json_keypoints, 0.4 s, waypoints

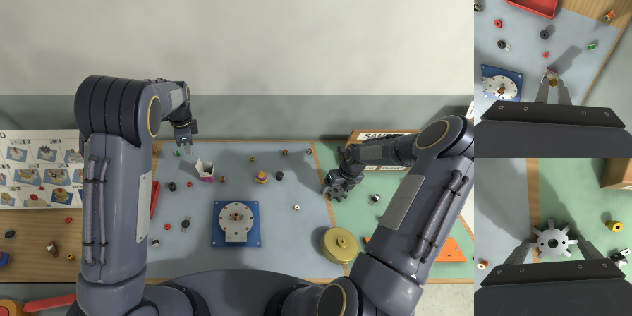R 494 -384 815, 0 0 -100, 15 -99 0, 95. L 562 169 988, 0 0 -100, 98 18 0, 16. Base. Head 0 52. Camera 49 -1 1591, 61 0 -79, 0 -100 0
{"right": {"points": [493.5, -383.7, 934.6, 485.3, -327.1, 814.5, 502.1, -440.5, 814.7]}, "left": {"points": [562.1, 169.4, 1108.2, 579.8, 172.5, 988.1, 544.4, 166.1, 988.2]}, "base": [0.0, 0.0, 0.000], "head": [0.001, 0.908]}

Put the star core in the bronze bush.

{"right": {"points": [491.7, -375.6, 991.1, 483.6, -323.6, 871.5, 498.9, -426.4, 870.8]}, "left": {"points": [561.9, 170.1, 1108.2, 576.1, 172.2, 988.2, 548.0, 167.3, 988.2]}}
